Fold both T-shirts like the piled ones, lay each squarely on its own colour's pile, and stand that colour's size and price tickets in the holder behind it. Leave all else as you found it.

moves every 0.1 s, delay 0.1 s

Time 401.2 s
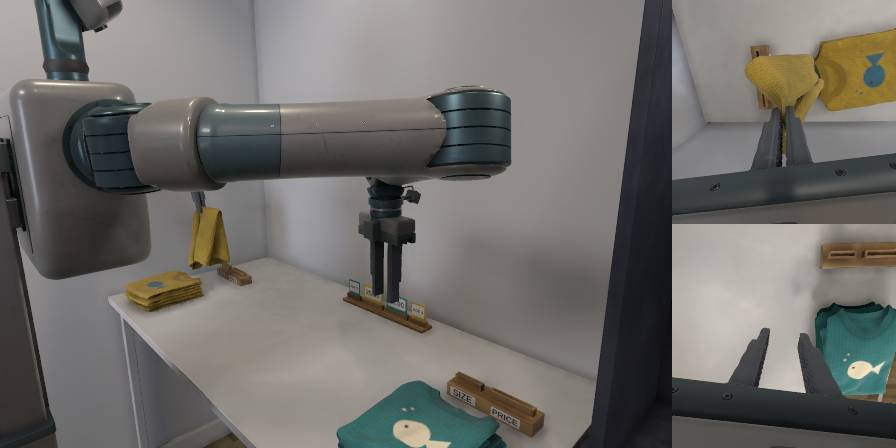C513 R523586460500600500553500415039e536501378 L372572638511599512433517428006e297501577

hold
hold
hold
hold
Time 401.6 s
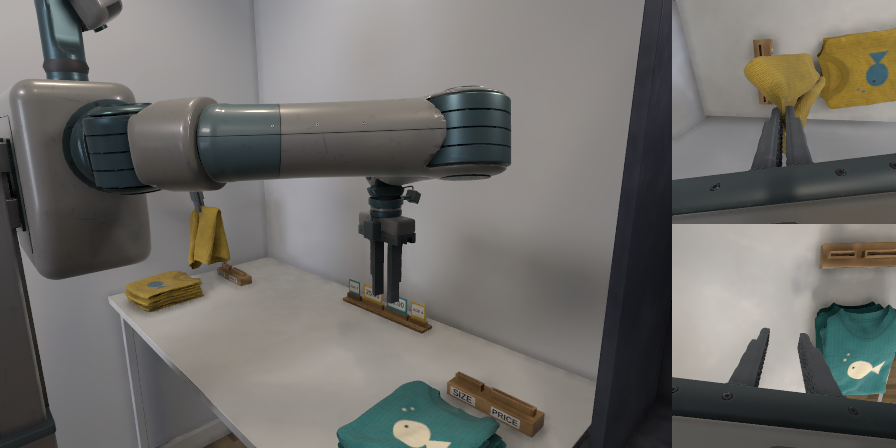C513 R523586460500600500553500415039e536501378 L372572638512598513434517427006e297501577

hold
L500498498
L501498497
hold
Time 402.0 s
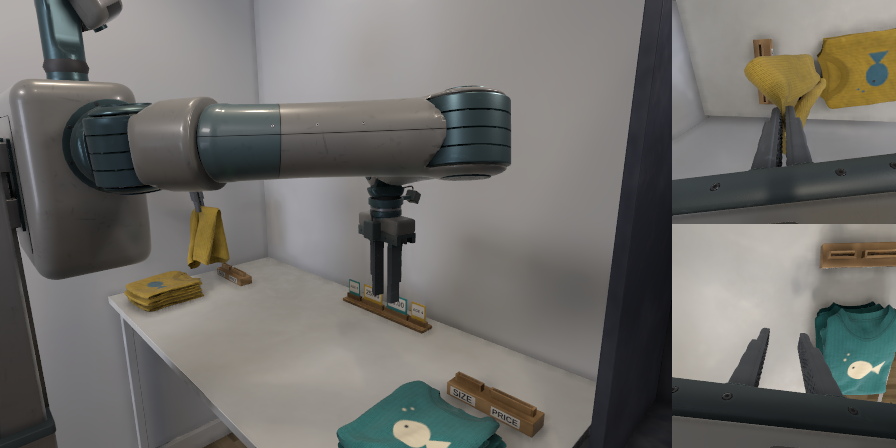C513 R523586461500600500553500415039e536501378 L372572638512598513434517427006e297501577

hold
hold
hold
hold
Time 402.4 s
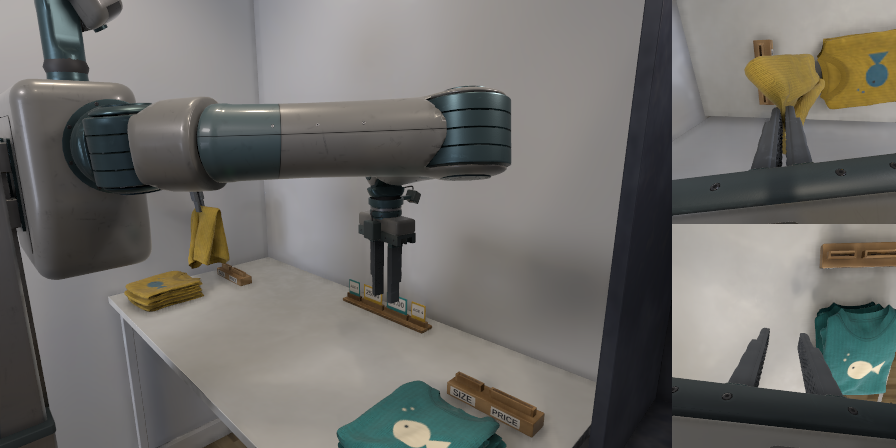C513 R523586460500600500553500415039e536501378 L372572638512598513434517427006e297501577

hold
hold
hold
hold
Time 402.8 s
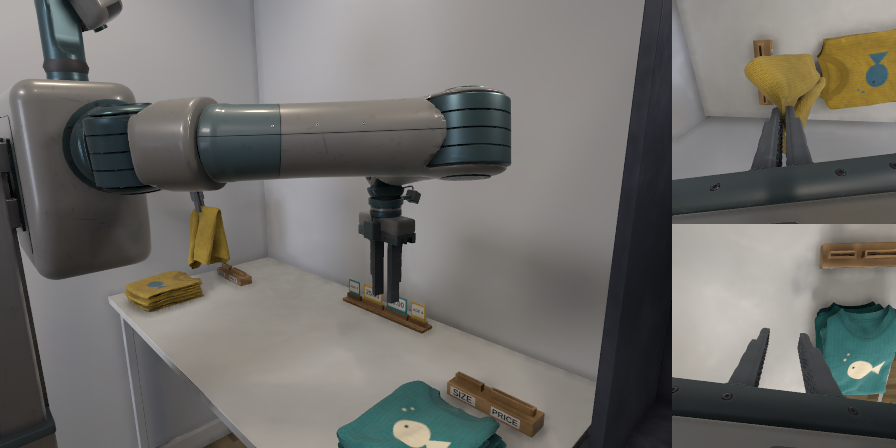C513 R523586460500600500553500415039e536501378 L372572638512598513434517427006e297501577

hold
hold
hold
hold
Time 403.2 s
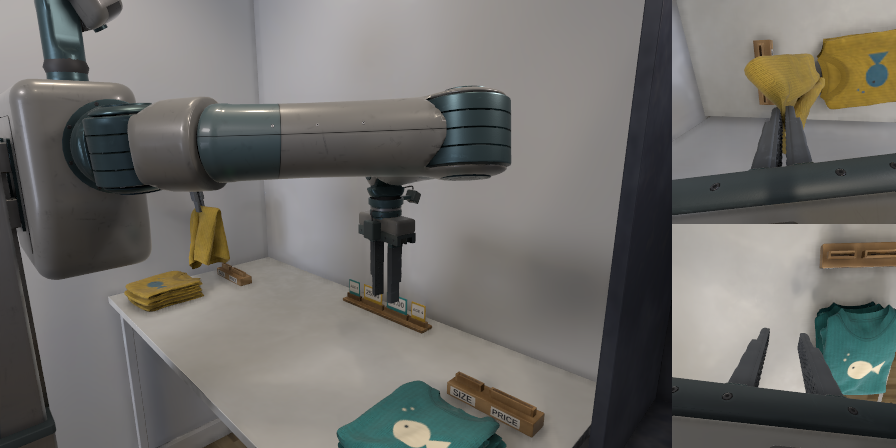C513 R523586460500600500553500415039e536501378 L372572638512598513434517427006e297501577

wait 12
L501503501
L502508504501500499500
L504513506501500498500
L503516506502500498500
L501517503502500498500
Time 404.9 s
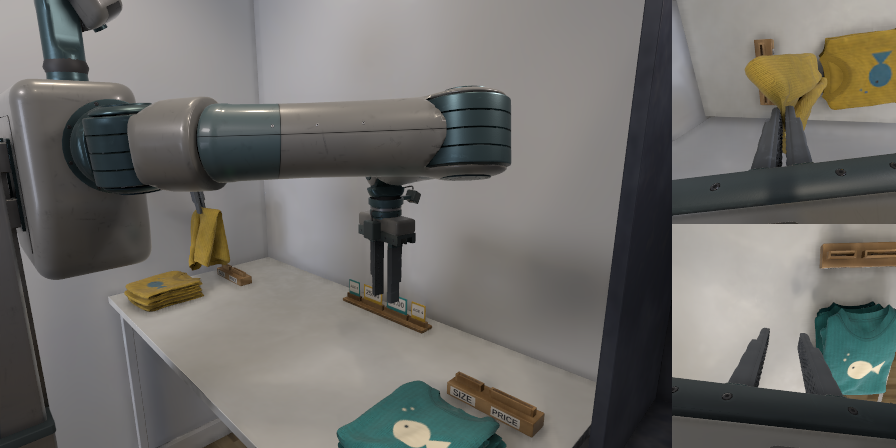C513 R523586460500600500553500415039e536501378 L373574640513598513434518427006e298502577

L498517499503500498500
L494516493503500498500
L490516489503500497500
L487515486
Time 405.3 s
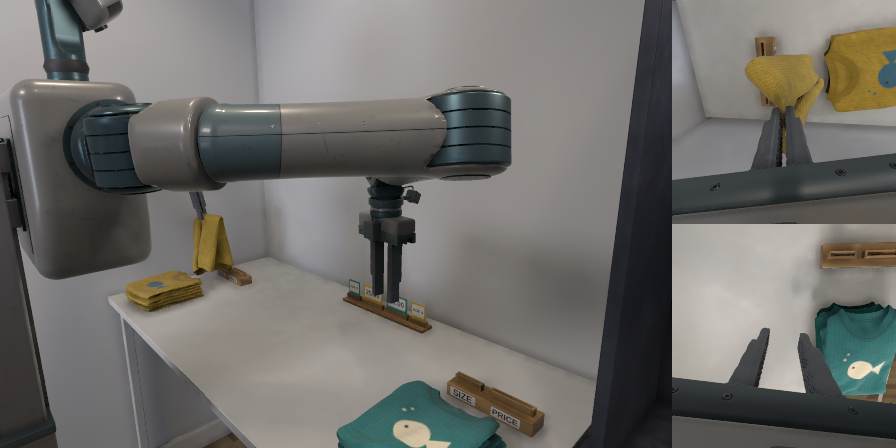C513 R523586461500600500553500415039e536501378 L372580640514598516434522428006e295503576

L486516484502500497500
L486516483
L485517482502500498500
L485517481502500498500
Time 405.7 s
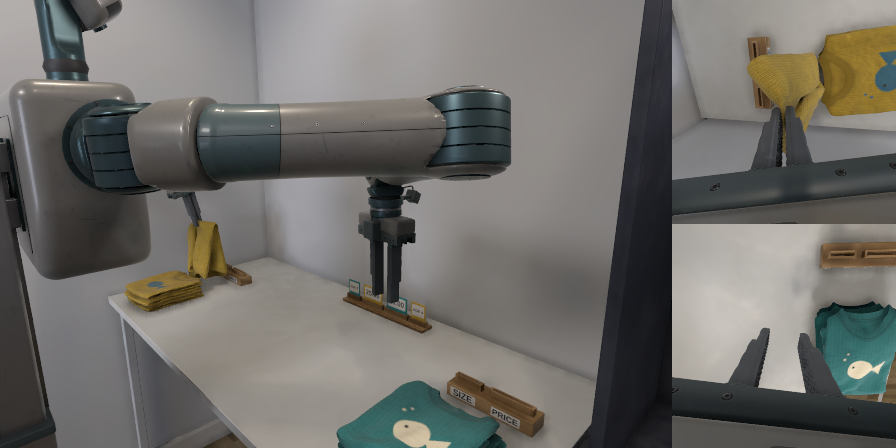C513 R523586460500600500553500415039e536501378 L368586635517597518435525428006e289505572

L484517481502500498500
L484516480502500498500
L484516480501499498500
L485515481502500498500
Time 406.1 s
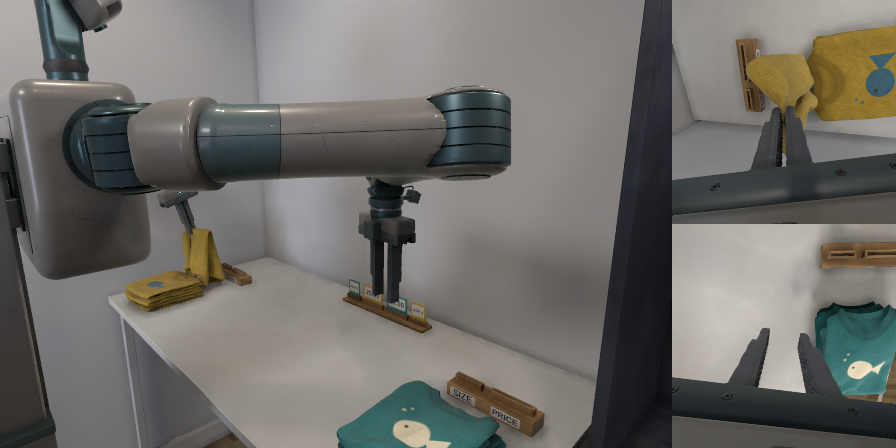C513 R523586460500600500553500415039e536501378 L363592629518596521436528429006e283506567

L485515481502500498500
L485515481502500498500
L485515482
L486514482501500498500e488504487
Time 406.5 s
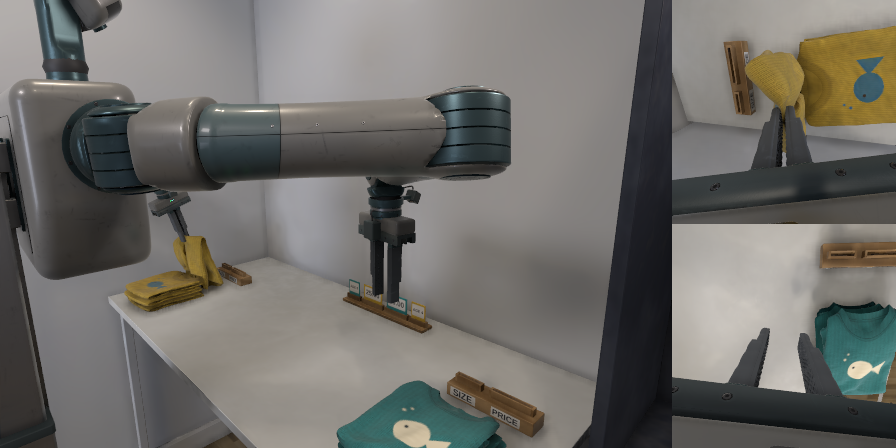C513 R523586460500600500553500415039e536501378 L359597624520595523436530429006e278506562

L486513484501500498500
L488512484501500498500
L488512485
L489511486501500499500
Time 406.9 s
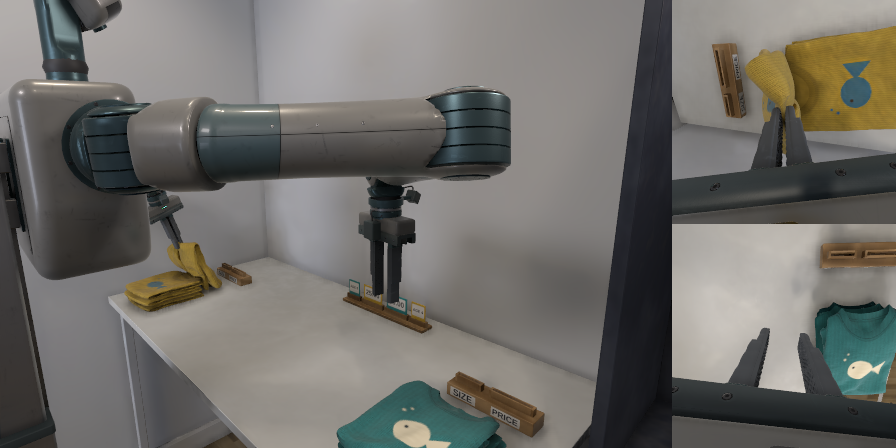C513 R523586460500600500553500415039e536501378 L355601619522595524437532430006e273507558

L490509487502500499500
L493506491
hold
hold
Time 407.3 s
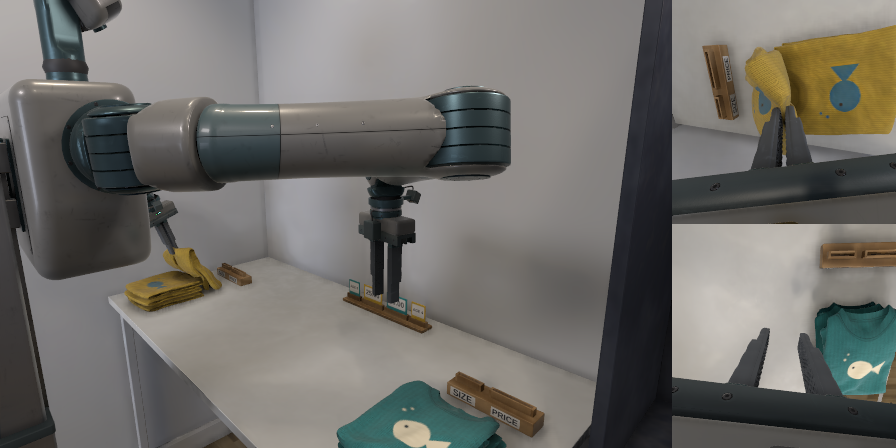C513 R523586460500600500553500415039e536501378 L352605615523594525437534430006e271507556

hold
hold
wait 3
L497500495
L494502492501500499500
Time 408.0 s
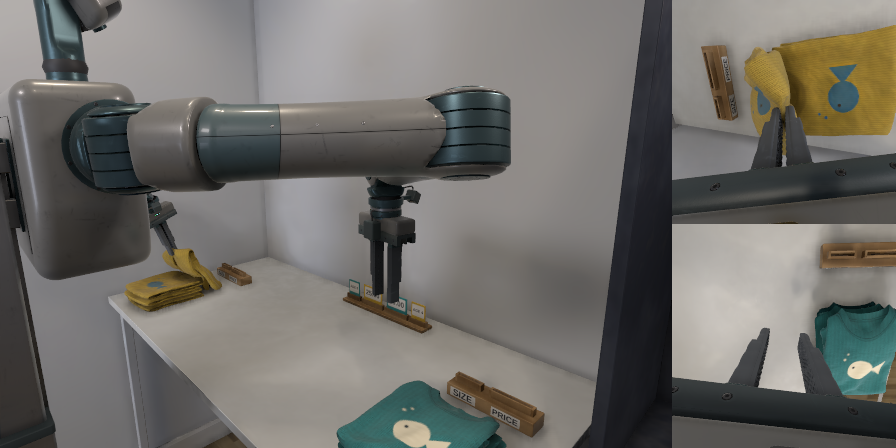C513 R523586460500600500553500415039e536501378 L352605615523594525437534430006e271507556

L491504489
L489505487501500498500
L488506486501500498500
L488507485502500498500
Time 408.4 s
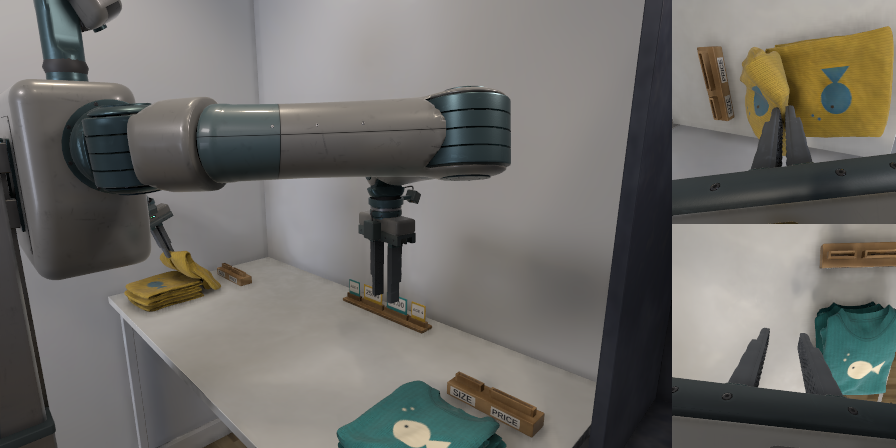C513 R523586460500600500553500415039e536501378 L349607612524593526438536431006e268506553

L487507484
L487508483502500498500
L486508483
L485508482502500498500e487503483
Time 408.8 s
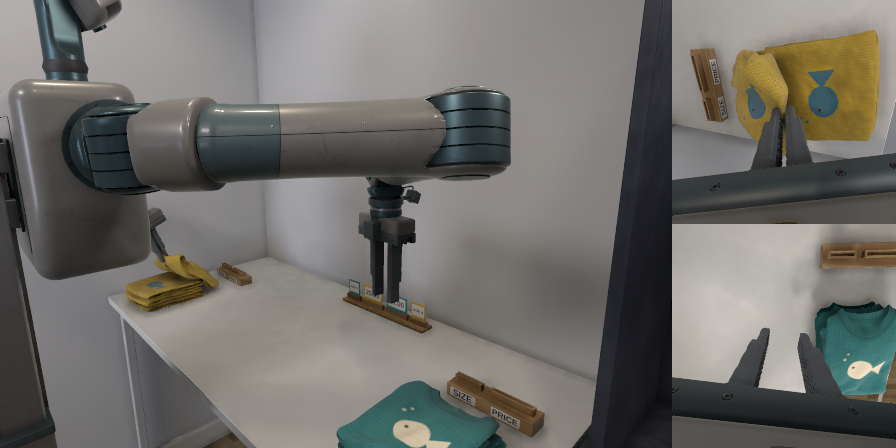C513 R523586460500600500553500415039e536501378 L345610607526592528438538431006e265506548

L485508481502500498500e488502484
L485509482502500498500e487502483
L486511482502500498500
L486512483
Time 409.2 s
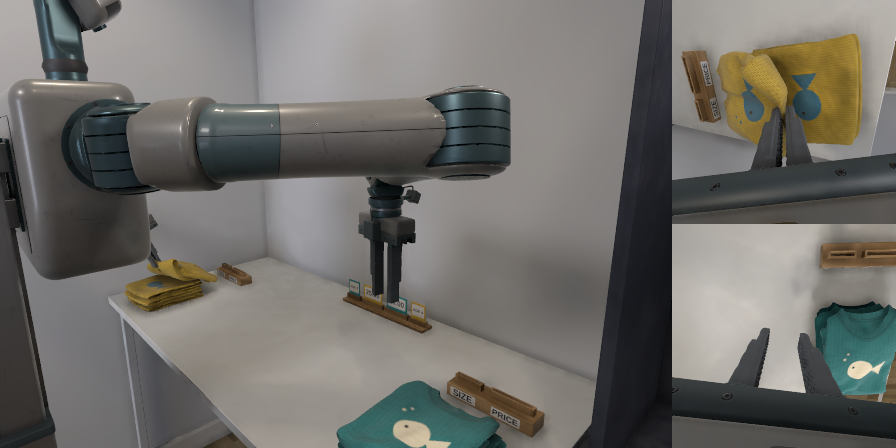C513 R523586460500600500553500415039e536501378 L341613602527591530439541432006e261507543

L488513484501500498500
L488513485501500498500
L488513485
L489512485502500499500
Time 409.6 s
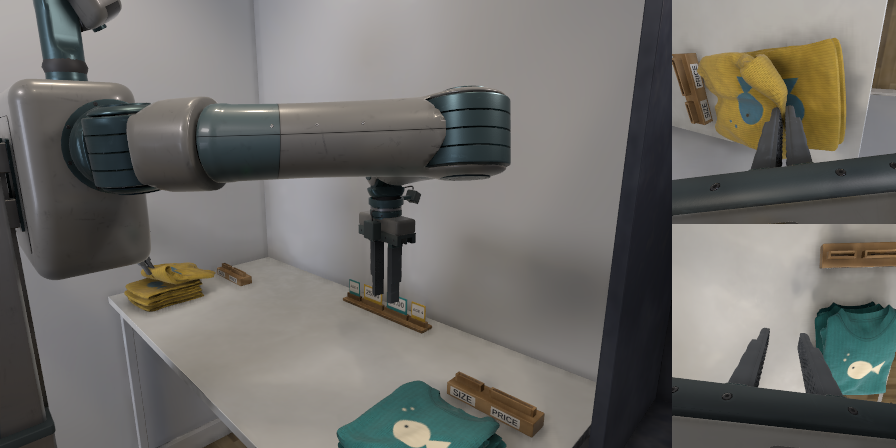C513 R523586460500600500553500415039e536501378 L337618596529590531440543433006e258507539

L489511486502500499500
L490511487
L491510488501500499500
L492509489501500499500
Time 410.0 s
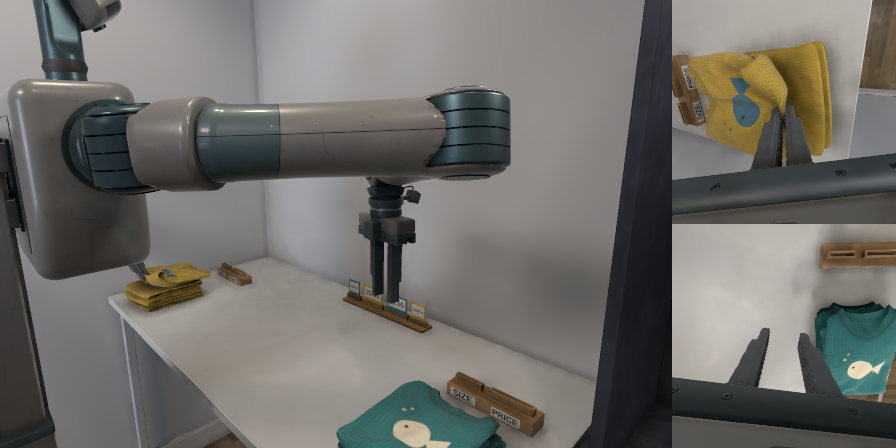C513 R523586460500600500553500415039e536501378 L334621593530590533440544433006e256509536

hold
L496503494
hold
hold
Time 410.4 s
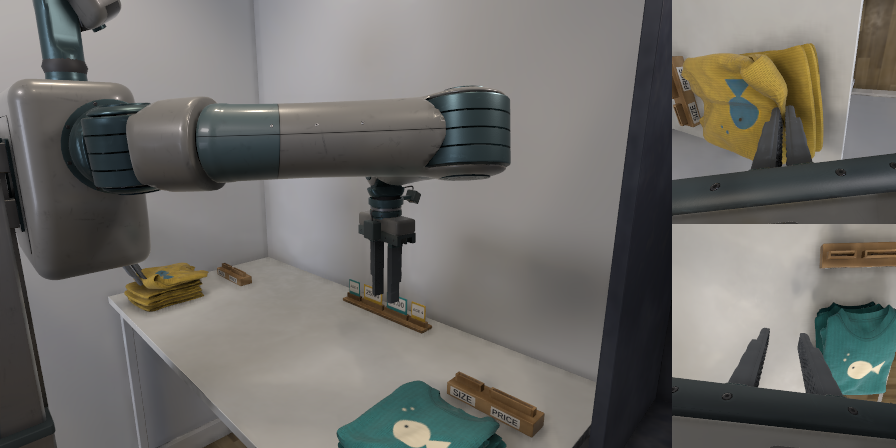C513 R523586460500600500553500415039e536501378 L333623591530589533440545434006e255510534

hold
L500499499
hold
hold
L499499500
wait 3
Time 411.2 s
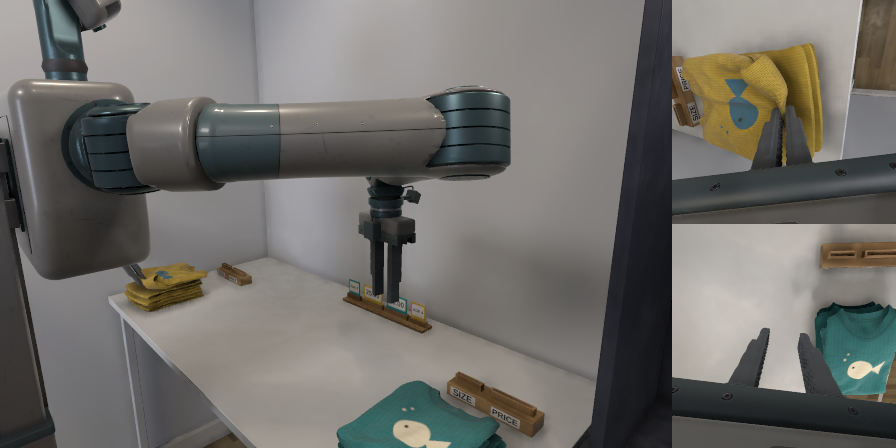C513 R523586460500600500553500415039e536501378 L333623591530589533440545434006e256510534

L500499499
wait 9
L498499498
L496499497
L494499496
L493500496
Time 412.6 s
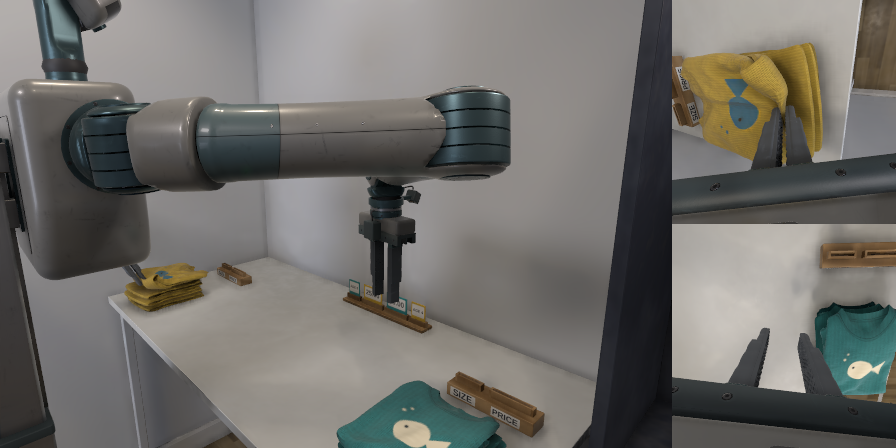C513 R523586460500600500553500415039e536501378 L332623591530589533440545434006e255510533

L493500496
L494500496
hold
hold
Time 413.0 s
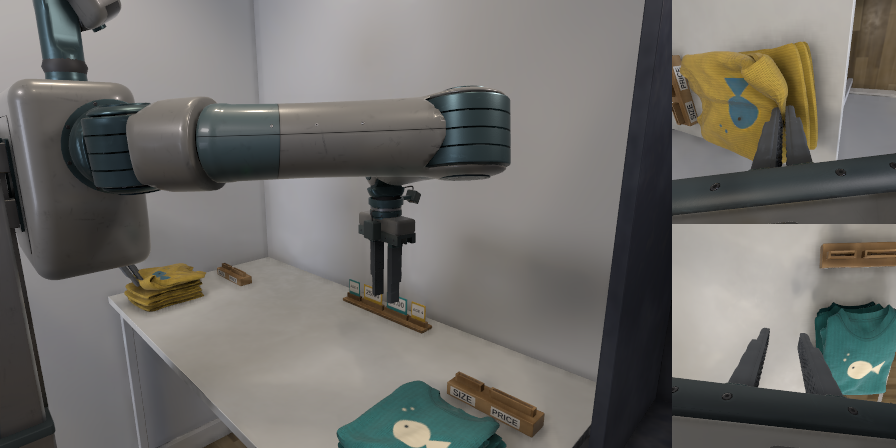C513 R523586460500600500553500415039e536501378 L330623590530589533440545434006e254509532

hold
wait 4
L497498497501500500510
L495498495501499500515
L493497492500499500500
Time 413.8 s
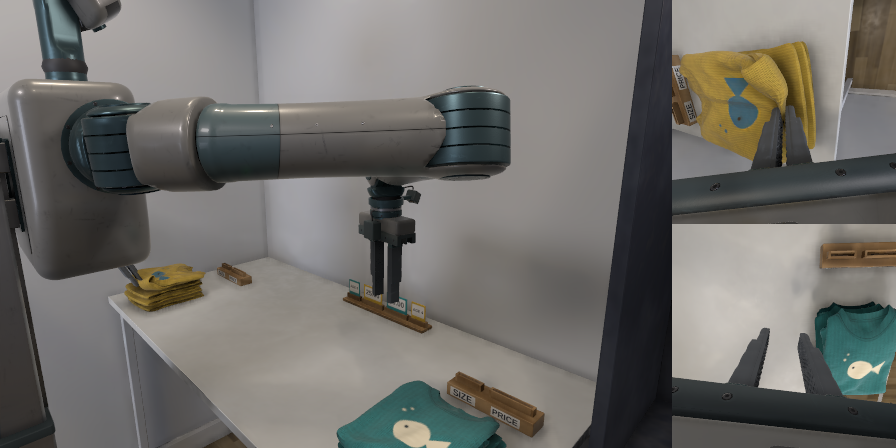C513 R523586460500600500553500415039e536501378 L330623590530589534440545434021e254509530

L493497491499500501500
L492497490498500502500
L491497490498500502500
L490497489497500503500
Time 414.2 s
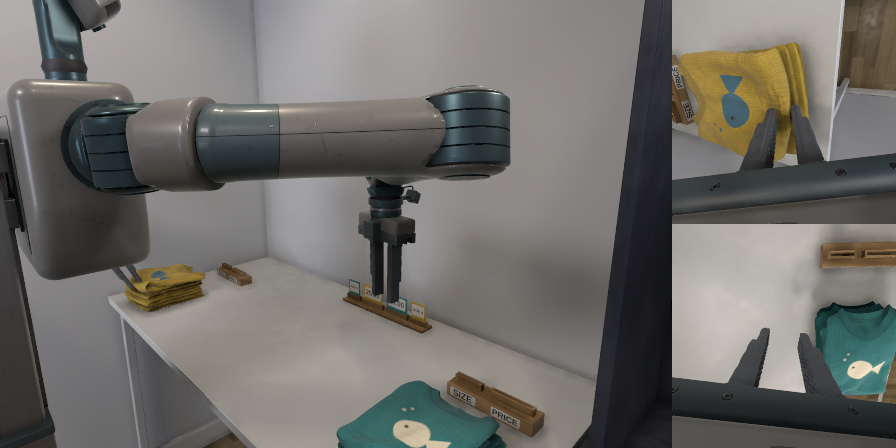C513 R523586460500600500553500415039e536501378 L328623587529590533440544433021e253508529

L489497488497500503503
L490497489497500503500
L490497489497500503500
L490498489497500503500
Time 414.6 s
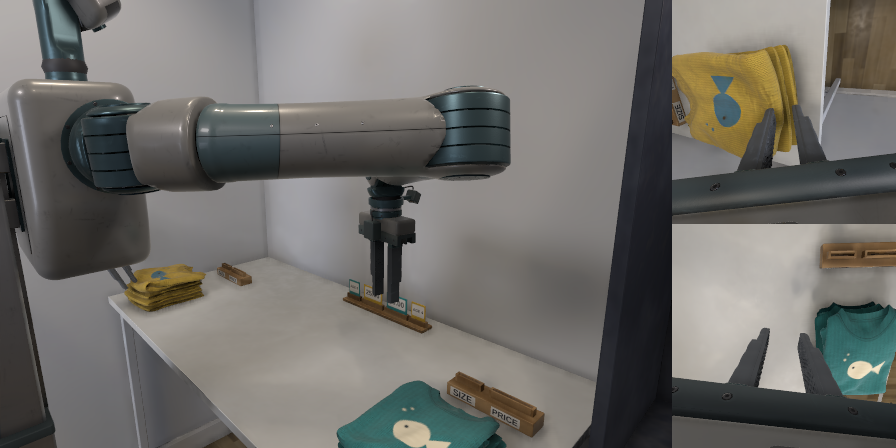C513 R523586460500600500553500415039e536501378 L325622584526592530439540432024e252505528

L490498490497500503500
L491498491
L492498492498500502500
L495498493
